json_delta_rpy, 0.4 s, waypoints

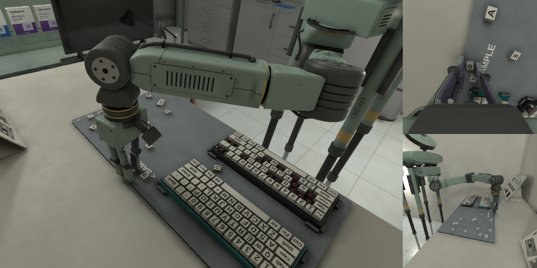R 822 -42 31, 0 0 -100, -93 -36 0, 21. Camera 949 334 440, -51 -59 -62, -79 60 8

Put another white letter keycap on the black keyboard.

{"arm": {"position": {"x": -0.9, "y": 0.6, "z": 5.4}, "grip": 0.11}}
